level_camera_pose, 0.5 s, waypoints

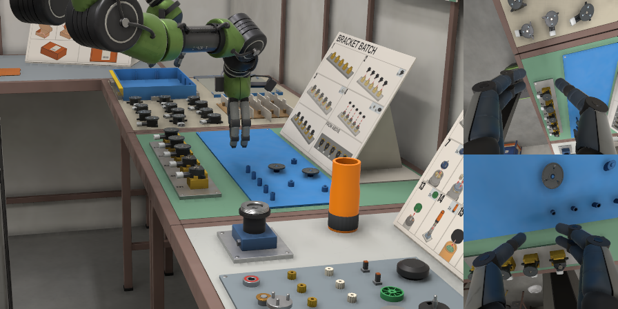R 17 432 1621, 1 100 -1, 17 -1 -99, 46, tips 0 -32 145, 12 31 146, -12 31 146. L -164 321 1934, 0 100 0, 100 0 -8, 46, tips 0 32 145, 12 -31 147, -12 -32 147. Base. Camera 1311, 0 28 96, 100 -2 0
R504608655501600499517499401046t500500500i500500500m500500500 L459580733500600500600500492046t500500500i500500500m500500500 B500500500

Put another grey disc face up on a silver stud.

R526615652500600500457500410047 L459580733500600500600500492047t500501500
